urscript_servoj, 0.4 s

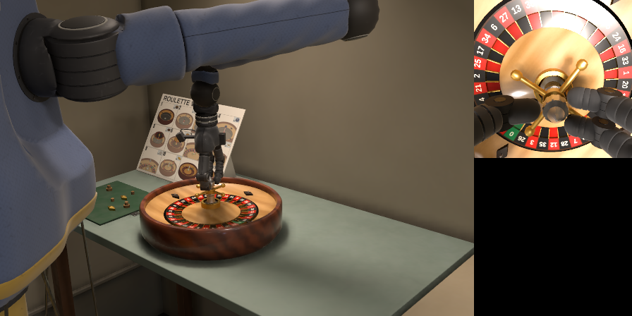R joints 101 55 -115 127 -73 -6 159, 592 -304 131, 3 0 -100, 100 1 3, 24, tips 0 -24 158, 15 23 160, -15 22 160. Torso joints 764. Base. Camera -903 -731 716, 93 22 -31, 22 -98 -3
servoj([1.7625, 0.9584, -2.0033, 2.2123, -1.2762, -0.1113, 2.7744])
rq_move(215)
set_thumb([0.000, -0.024, 0.158])
set_index([0.015, 0.023, 0.160])
set_middle([-0.015, 0.022, 0.160])
set_torso([0.764])
set_base([0.000, 0.000, 0.0000])

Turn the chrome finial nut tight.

servoj([1.7763, 0.9628, -2.0201, 2.2121, -1.2593, -0.1026, 2.5053])
rq_move(214)
set_middle([-0.015, 0.023, 0.160])
set_base([0.000, 0.000, 0.0002])
